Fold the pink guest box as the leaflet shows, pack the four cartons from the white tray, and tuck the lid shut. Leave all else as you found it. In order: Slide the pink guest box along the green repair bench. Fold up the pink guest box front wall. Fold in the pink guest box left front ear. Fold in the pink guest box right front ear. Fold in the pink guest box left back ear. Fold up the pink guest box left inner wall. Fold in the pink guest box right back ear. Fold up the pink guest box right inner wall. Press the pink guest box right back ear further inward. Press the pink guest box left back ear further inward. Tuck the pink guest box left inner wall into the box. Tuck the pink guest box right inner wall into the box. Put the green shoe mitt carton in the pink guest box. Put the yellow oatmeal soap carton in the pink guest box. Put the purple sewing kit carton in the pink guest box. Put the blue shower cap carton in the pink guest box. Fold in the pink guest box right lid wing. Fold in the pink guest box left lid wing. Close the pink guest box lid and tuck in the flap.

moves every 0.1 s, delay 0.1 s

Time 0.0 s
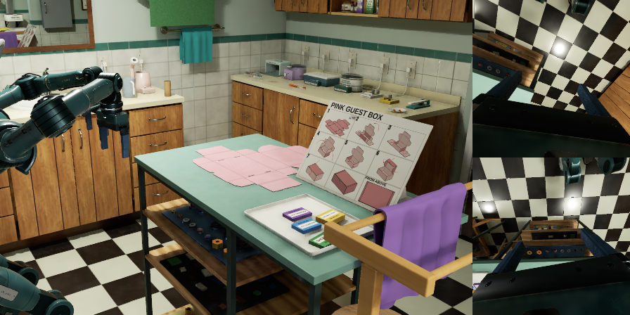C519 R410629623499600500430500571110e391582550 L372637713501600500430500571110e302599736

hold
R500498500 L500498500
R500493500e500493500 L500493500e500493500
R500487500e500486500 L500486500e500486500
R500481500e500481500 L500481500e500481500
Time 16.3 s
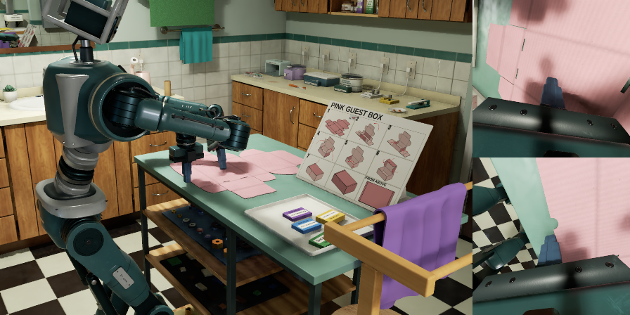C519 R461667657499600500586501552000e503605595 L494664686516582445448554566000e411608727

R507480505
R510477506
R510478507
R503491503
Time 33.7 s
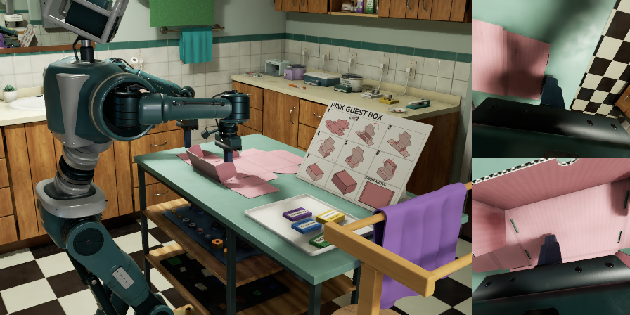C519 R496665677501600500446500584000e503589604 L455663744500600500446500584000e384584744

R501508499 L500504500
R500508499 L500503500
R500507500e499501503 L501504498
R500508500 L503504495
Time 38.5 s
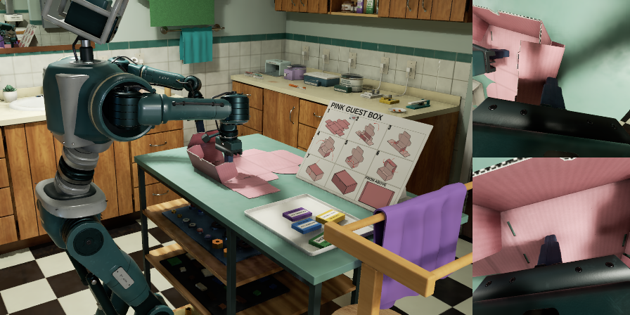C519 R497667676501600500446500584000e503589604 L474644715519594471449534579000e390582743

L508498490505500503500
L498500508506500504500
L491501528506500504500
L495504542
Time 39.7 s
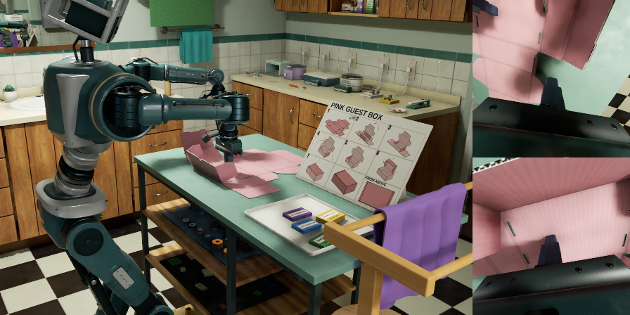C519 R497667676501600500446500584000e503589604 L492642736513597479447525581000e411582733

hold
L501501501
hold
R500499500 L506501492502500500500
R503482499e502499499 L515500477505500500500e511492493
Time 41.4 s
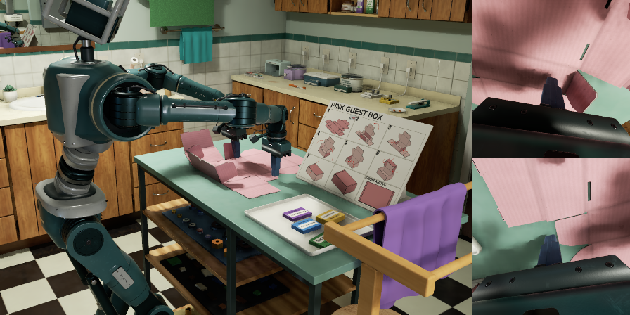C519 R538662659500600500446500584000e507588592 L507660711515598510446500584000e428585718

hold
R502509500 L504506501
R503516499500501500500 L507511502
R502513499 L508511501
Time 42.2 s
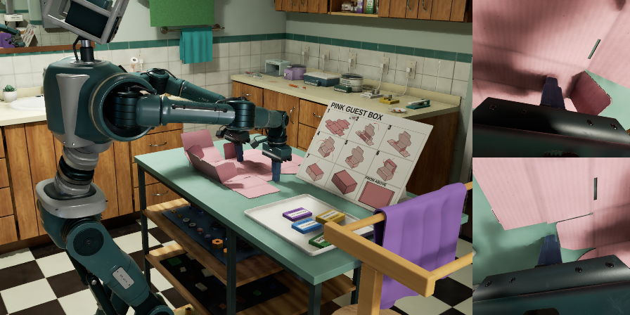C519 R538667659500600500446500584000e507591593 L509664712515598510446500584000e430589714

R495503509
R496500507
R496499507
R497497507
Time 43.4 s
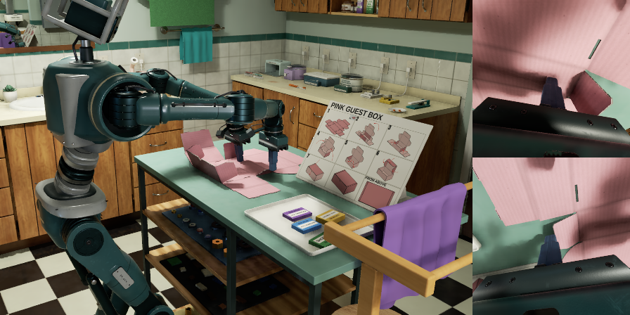C519 R536658663501600500446501584000e507587595 L510664712515598510446499584000e430589714

R504525494
R500517502
R496504508
R495492510501500501500
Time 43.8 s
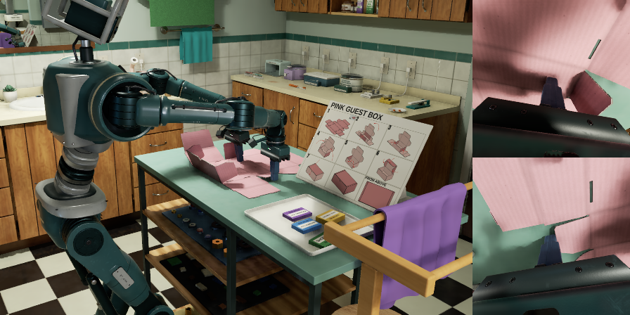C519 R537667660500600500446500584000e506591595 L510664712515598510446499584000e430589714

R494487512504500502500
R493485513508499505500
R492487514511499507500
R491489515513500509500
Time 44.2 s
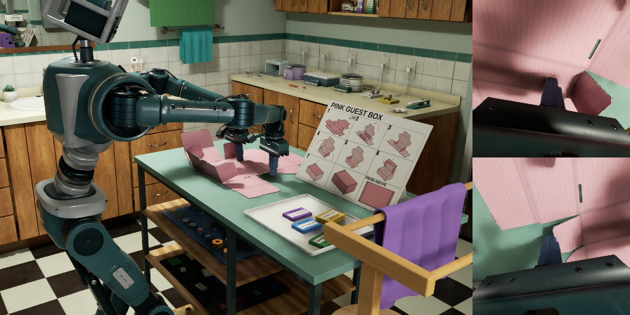C519 R535661663496600507446492584000e507589592 L510664712515598510446499584000e430589714

R491491515514500509500
R490493516514500509500
R491494516514500509500
R490497517514500509500
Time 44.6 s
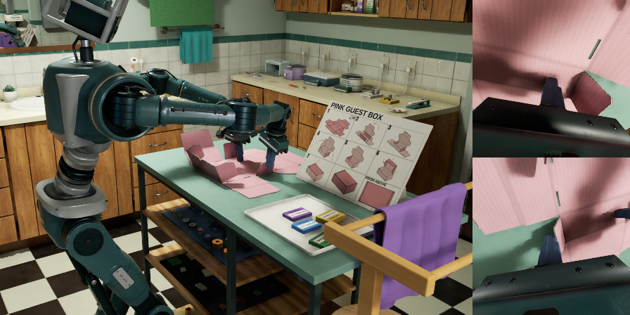C519 R531656670484595526449469580000e508592588 L510664712515598510446499584000e430589714

R490499518513500508500
R490501517508500505500
R491503515503500502500
R492505515
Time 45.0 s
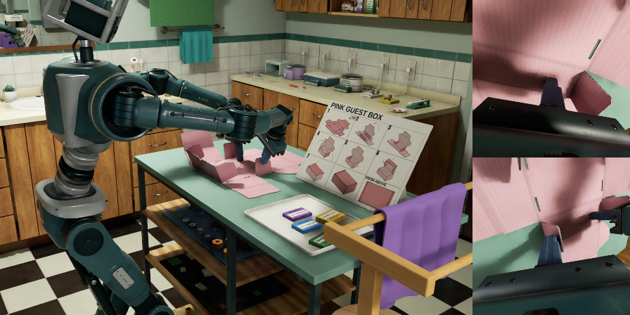C519 R527656676476589540452454575000e507596588 L510664712515598510446499584000e430589714

R493507514
R493509513
R493510513
R491510516
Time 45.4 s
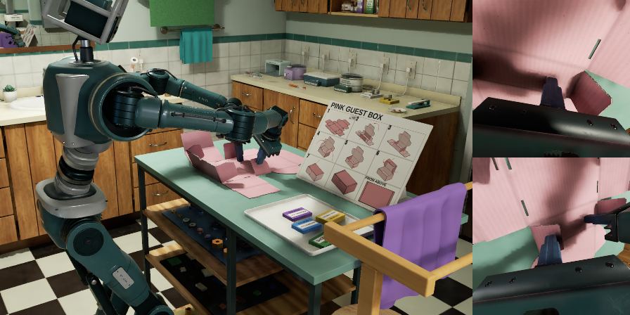C519 R524658681475588540452453574000e506597592 L510664712515598510446499584000e430589714

R491507515
R502497498e502495497
R514488479e509489483
R522487468497500499500
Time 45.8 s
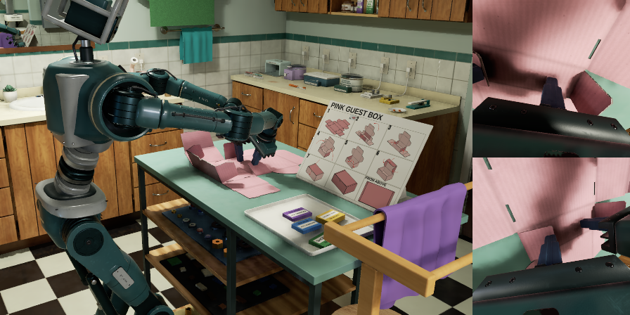C519 R521660685475588540452453574000e505598596 L510664712515598510446500584000e430589714

R522490466495500497500 L500506498
R518493467495500497500 L497496495498500502500
R515494465494500497500 L491485490497500503500
R509496454488500493500 L478479481497500504500
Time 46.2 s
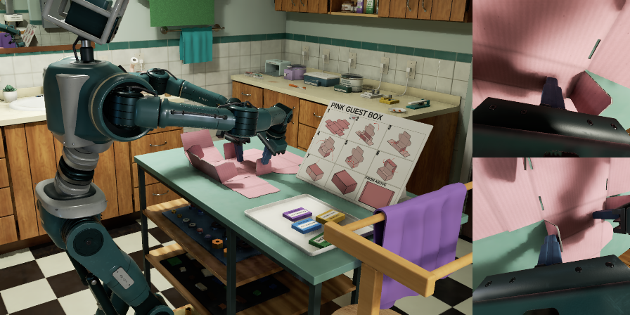C519 R530655671478591535451458577000e508593585 L509664711513599509446500584000e430589714

R503498444483500489500 L464483471496500506500
R500502439480500487500 L460490467496500507500e487484516
R499504437480500488500 L464495470496500506500
R497507441486500492500 L474506478497500505500
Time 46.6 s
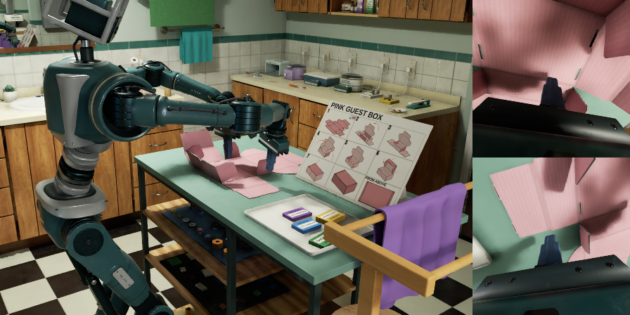C519 R532654646495599511446488584000e510584568 L494656698505600503446500584000e424580722

R496512448492500496500 L484513488497500504500
R496518465 L493511494
R495521481
R496514493
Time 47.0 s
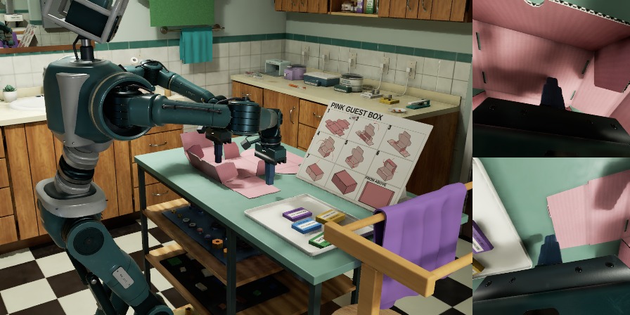C519 R531659627500600501446500584000e508584557 L489660694501600500446500584000e423582723

hold
hold
R500500500
R500501500 L500501500
R501509500 L500506500
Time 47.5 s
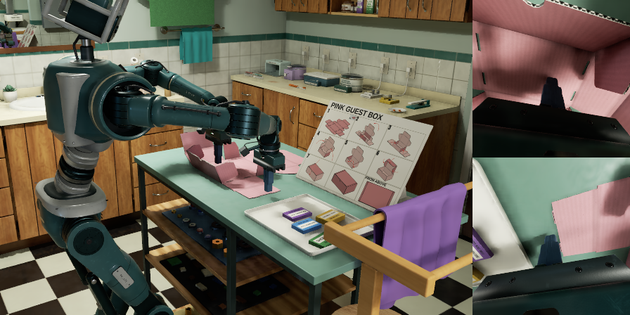C519 R530662626500600500446500584000e508585556 L489660694501600500446501584000e423582723

R501515500 L500511500
R500512500 L500511500
L500509500
R500503501 L500508500
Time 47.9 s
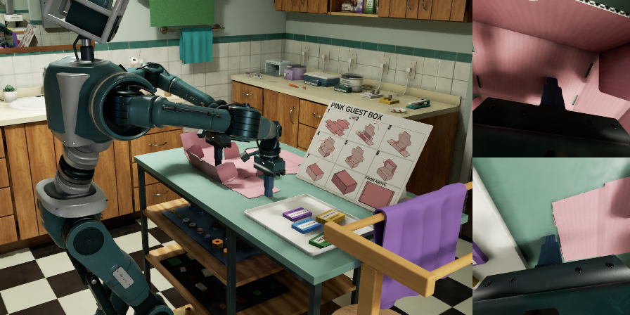C519 R530667625500600500446500584000e508587557 L489664694501600500446500584000e424585722

R499504502 L500507500
R497504505 L500507500
R495502509 L500507500500500501500
R495501509
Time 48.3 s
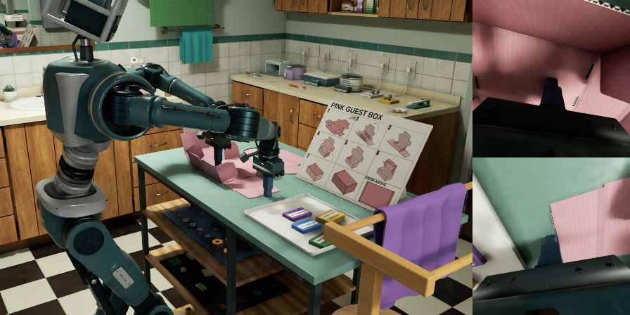C519 R529667627500600500446500584000e508588559 L489665693501600500446500584000e424585722

R497500506
R497498506
R497494506
R497487507
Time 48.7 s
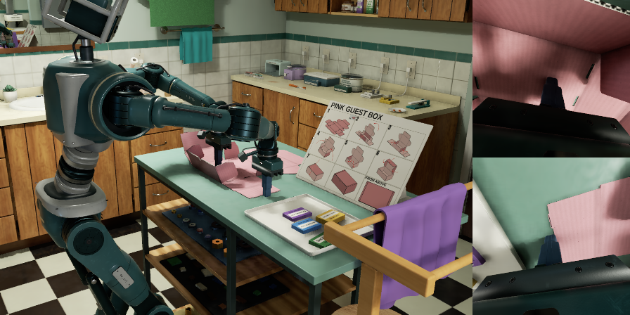C519 R528666627501600499446501584000e508587559 L489665694500600501446500584000e424585722

R496481508
R494478511
R492477513
R490479517
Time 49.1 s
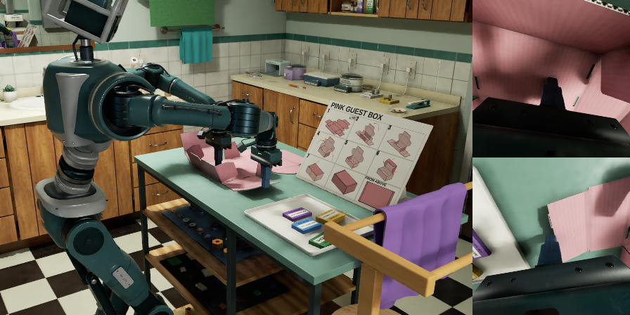C519 R527659629501600499446501584000e509585559 L489665694500600501446500584000e424585722

R490484516
R498498503
R508514489e498502490 Le500504500
R511532484e498510491
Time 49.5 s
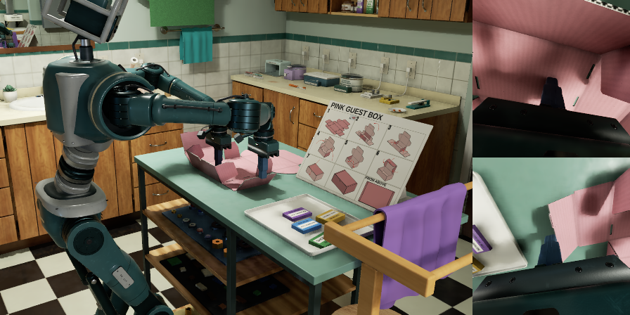C519 R527656630501600500446500584000e509583559 L489665694500600500446500584000e424585722

R509539488e499513497
R502525498e500508502
R497506507
R495490510
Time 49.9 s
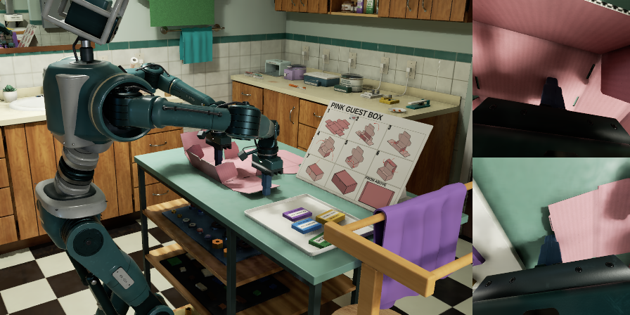C519 R528666628500600500446500584000e509587559 L489665694500600500446500584000e424585722

R494484511
R492483513506500503500
R491485514511500507500
R491488514515500510500
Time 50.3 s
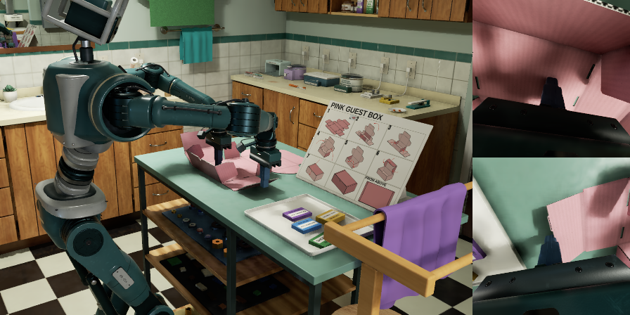C519 R526659631496600507446492584000e508585557 L489665694500600501446500584000e424585722

R491492514518500512500
R490496516521499514500
R490500517524499516500
R491506516525500516500
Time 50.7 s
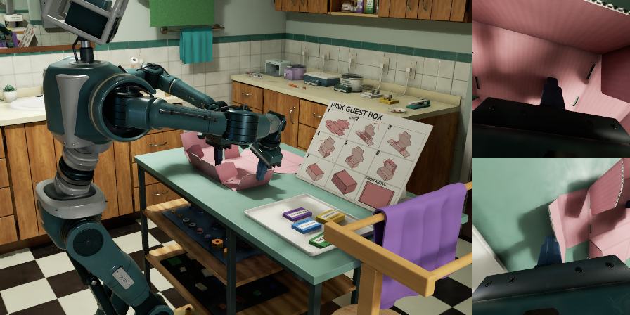C519 R522656638477590536451457576000e506590550 L489665694500600500446500584000e424585722

R493510512523500514500
R495514510515500509500
R497517507
R498516505
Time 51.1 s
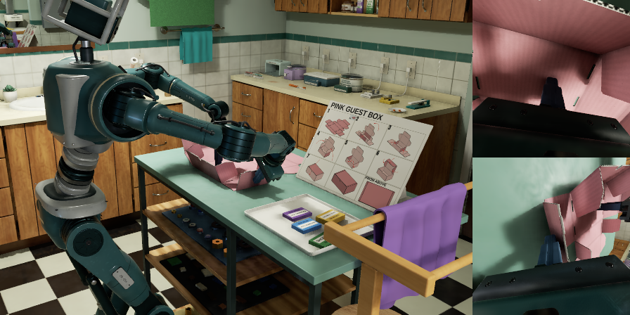C519 R520661641466577554458436564000e504597548 L489665694500600501446500584000e424585722

R497513504
R497504504498500499500
R497496505495500497500
R496490506492500495500
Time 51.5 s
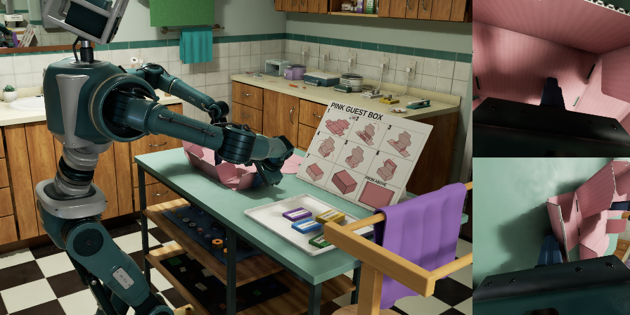C519 R520664641467578553458438566000e504599549 L489665694500600501446500584000e424585722

R495488508491500494500e506483510
R494484509489500494500
R493481511489500494500
R491480512490500494500
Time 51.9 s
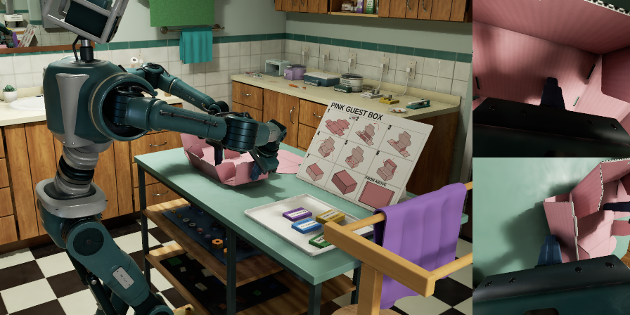C519 R518657644474588541453452574000e506592552 L489665694500600501446500584000e424585722

R490480515491499494500
R488483517493499496500
R487486518495500498500
R487490518497500499500
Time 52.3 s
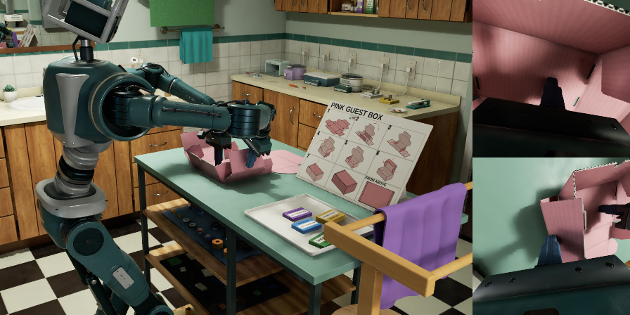C519 R514648651481593530450464579000e509585562 L489665694500600501446500584000e424585722

R488494517
R490497515497500498500
R493499510494500497500
R505501495494500497500
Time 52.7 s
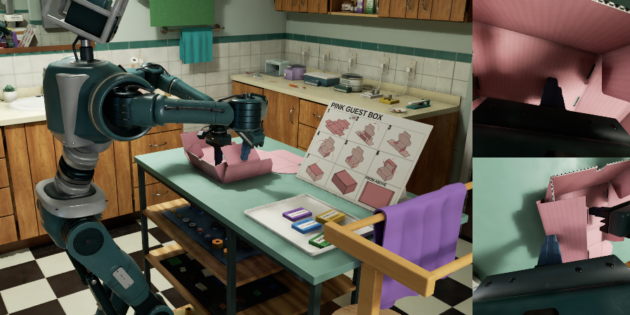C519 R510645657484595526449469580000e510583569 L489665694500600501446500584000e424585722

R520502480494500497500
R535504477e500496490
R544504486498500499500
R548501500
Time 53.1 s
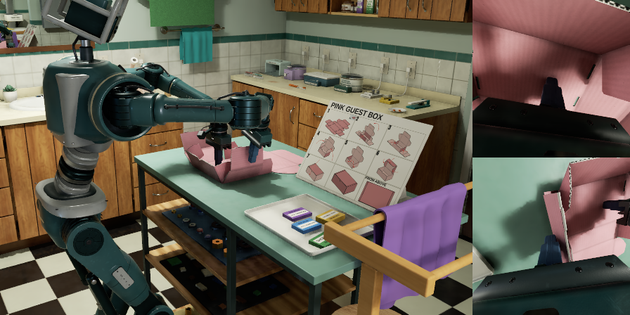C519 R522646650487597521448475582000e510582566 L489665694500600501446500584000e424585722

R544497514
R534494529
R522493536500500499500
R511495526
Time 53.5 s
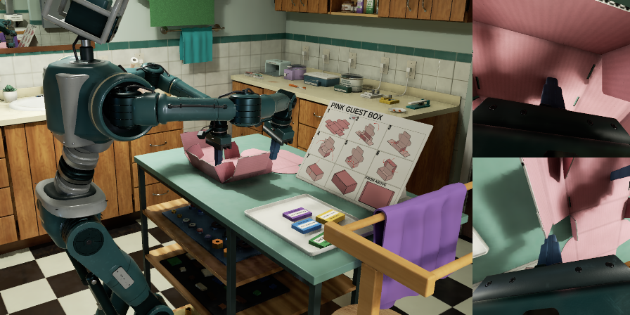C519 R537644660486597521448475581000e509583582 L489665694500600500446500584000e424585722

hold
hold
hold
hold
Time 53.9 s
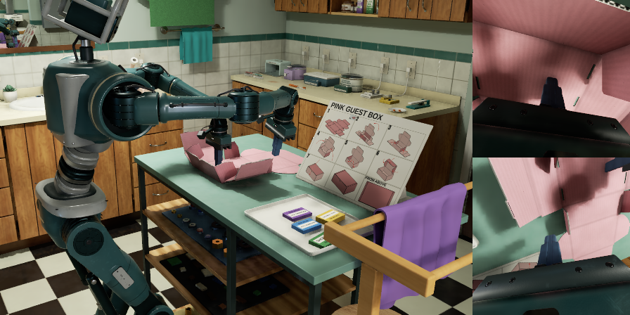C519 R538644662487597521448476582000e509583585 L489665694500600501446500584000e424585722

hold
R501501501
hold
R501501501
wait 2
R493501519494500497540
R485502536489500493500
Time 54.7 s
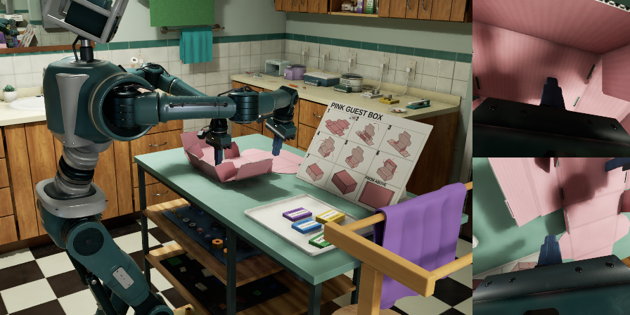C519 R538644663487597521447476582000e509583585 L489665694500600500446500584000e424585722

R482501538489500493500
R486501527491500494500
R493500514
R498500505
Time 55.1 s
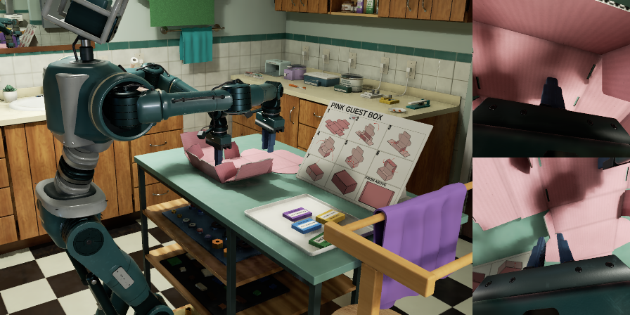C519 R530644677497600505446494584032e503580606 L489665694500600500446500584000e424585722

hold
R501501501500500500500
hold
hold
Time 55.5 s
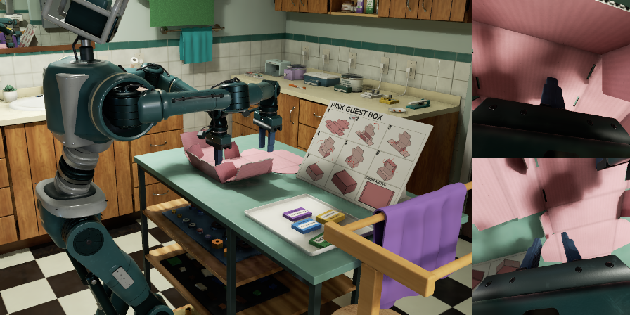C519 R530644677497600505446494584040e503580606 L489665694500600500446500584000e424585722

R500517501 L499507501
R501533502 L499507502
R501539503 L499507503
R501533503500501500460
